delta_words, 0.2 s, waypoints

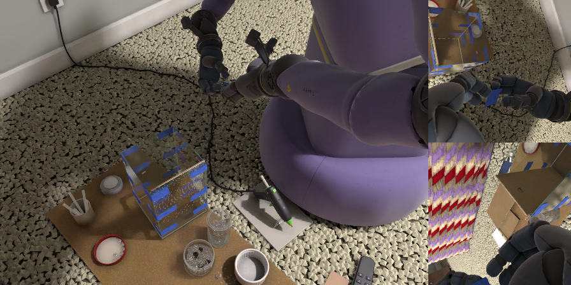R 20 510 624, 51 -25 -82, -31 84 -45, 14, tips 17 26 105, 26 55 106, 7 55 106. L 78 449 601, 14 19 97, 58 -81 8, 83, tips 17 31 90, 26 -113 92, 7 -113 92. Camera 942, 0 76 65, 100 0 0

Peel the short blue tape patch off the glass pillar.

R right 2 up 1 near 4 close 9t502510497i500493498m500496499 L right 0t500500500i500500499m500500500
